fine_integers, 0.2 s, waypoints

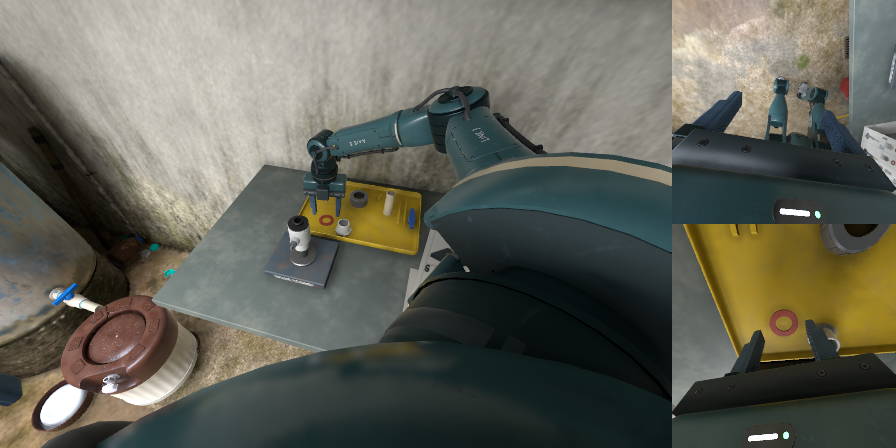R 497 -426 823, 0 0 -100, -79 -61 0, 58. L 313 163 1096, 0 0 -100, 0 -100 0, 110. Base. Head -45 46. Camera 86 -57 1340, 49 -49 -72, -71 -71 0
49744,-42603,82320,28184,-13789,-52,5778,31282,16254,109636,31400,9,2,11000,0,0,0,-7841,8036

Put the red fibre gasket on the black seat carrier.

49708,-42496,81220,28180,-13790,-32,5778,31281,16252,109635,31401,8,1,11000,-4,1,0,-7834,8033
